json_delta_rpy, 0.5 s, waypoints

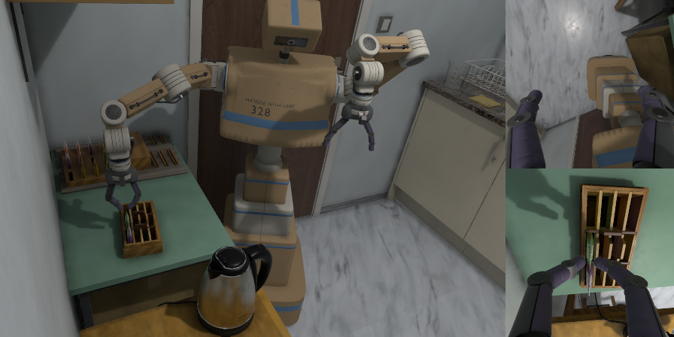R 476 -471 119, -1 3 -100, -33 94 3, 11, tips 0 -14 146, 0 13 146. L 352 209 339, 0 0 -100, 0 -100 0, 126, tips 0 75 146, 0 -74 147. Base. Camera 1469 -153 937, -84 5 -54, 0 99 10

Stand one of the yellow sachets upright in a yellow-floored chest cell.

{"right": {"position": {"x": -134.3, "y": -124.0, "z": 0.5}, "rotation": {"roll": -0.2, "pitch": -0.2, "yaw": 1.7}, "thumb": {"thumb_x": 0.0, "thumb_y": 0.3, "thumb_z": -0.2}, "index": {"index_x": 0.0, "index_y": -0.1, "index_z": 0.2}}, "left": {"position": {"x": 0.0, "y": -0.8, "z": 0.1}}, "base": {"forward": -0.1, "left": -0.1, "turn_left": 0.0}}
